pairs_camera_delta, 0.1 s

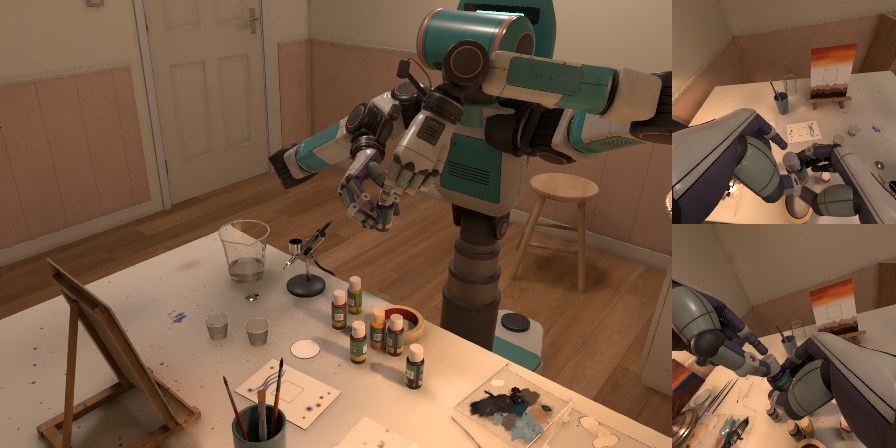R 83 -21 961, 51 78 -37, -80 28 -52, 22, tips 16 29 123, 20 66 123, 4 67 123, -13 64 120, -28 63 107. L 89 -62 928, -34 67 66, 32 -58 75, 18, tips 15 -22 121, 16 -73 123, 6 -37 87, -9 -31 79, -18 -33 70. Camera 1398, 0 -90 -44

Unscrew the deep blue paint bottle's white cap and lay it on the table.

R: position x=+0 y=-1 z=+6 rotation rx=+3.8 ry=-6.8 rz=-4.3 grip=-15 thumb thumb_x=-1 thumb_y=+16 thumb_z=-6 index index_x=+0 index_y=-7 index_z=-1 middle middle_x=+1 middle_y=-4 middle_z=-1 ring ring_x=+0 ring_y=-3 ring_z=-1 little little_x=+1 little_y=+0 little_z=+0 | L: position x=+2 y=-2 z=+3 rotation rx=-0.6 ry=+5.2 rz=-6.1 grip=-1 thumb thumb_x=+0 thumb_y=+0 thumb_z=+0 index index_x=+0 index_y=+0 index_z=+0 middle middle_x=+0 middle_y=+0 middle_z=+0 ring ring_x=+0 ring_y=+0 ring_z=+0 little little_x=+0 little_y=+0 little_z=+1
